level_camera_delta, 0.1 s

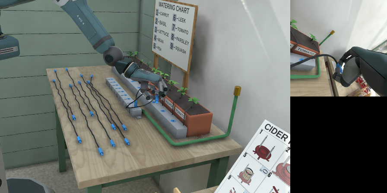R 75 425 971, 35 92 -18, 90 -38 -22, 2, tips 17 35 105, 19 58 108, 7 45 63. Base. Camera 1427, 2 39 92, 100 -6 0

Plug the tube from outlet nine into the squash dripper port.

R509482532527513491498t501505498i502493496m500500500 B500500500
